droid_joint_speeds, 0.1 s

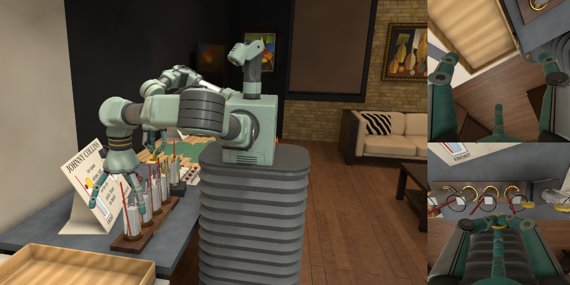R joints 111 16 -100 109 -101 96 1, 410 -11 276, 0 -1 -100, -51 -86 1, 4, tips 0 -10 145, 7 2 144, -11 6 147. L joints 1 110 0 124 -102 96 -87, 320 440 271, 0 0 -100, 0 -100 0, 142, tips 0 82 147, 71 -41 147, -71 -41 147. Torso joints 440. Base. Camera -93 1225 670, 20 -94 -26, -98 -21 1

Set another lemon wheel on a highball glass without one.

[-0.17, -0.04, -0.10, 0.02, -0.16, -0.13, 0.13, 1.00, 0.000, 0.000, 0.000, 0.000, 0.000, 0.000, 0.000, 0.000, 0.000, 0.01, 0.00, -0.01, 0.00, 0.00, 0.00, 0.00, 0.00, 0.000, 0.000, 0.000, 0.000, 0.000, 0.000, 0.000, 0.000, 0.000, 0.000, 0.000, 0.000, 0.00]
